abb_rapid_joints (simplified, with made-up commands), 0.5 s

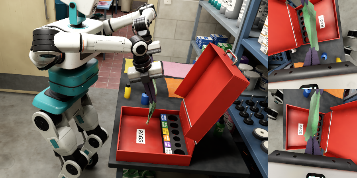R joints 133 39 -125 93 -57 63 -68, 544 -172 235, 27 24 -93, 90 30 33, 2. L joints 117 18 -93 99 -84 86 7, 479 21 237, 35 -2 -94, -90 -29 -33, 2. Torso joints 326. Base. Camera 750 -1001 780, -29 81 -51, 92 38 9
T_ROB_R: MoveAbsJ [133.5,38.7,-125.4,92.8,-57.4,63.3,-67.8], v10, fine, tool0;
T_ROB_R: g_MoveTo 2.4;
T_ROB_L: MoveAbsJ [116.6,18.2,-93.3,98.8,-84.4,86.4,7.2], v10, fine, tool0;
T_ROB_L: g_MoveTo 2.4;
Set_torso [325.6];
Set_base [0.0,0.0,0.0];

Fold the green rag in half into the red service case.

T_ROB_R: MoveAbsJ [126.4,43.8,-124.6,87.5,-61.9,55.8,-79.8], v200, fine, tool0;
T_ROB_R: g_MoveTo 0.0;
T_ROB_L: MoveAbsJ [114.6,6.8,-98.8,89.9,-94.0,82.8,12.3], v150, fine, tool0;
T_ROB_L: g_MoveTo 0.0;
Set_base [0.1,0.1,0.0];
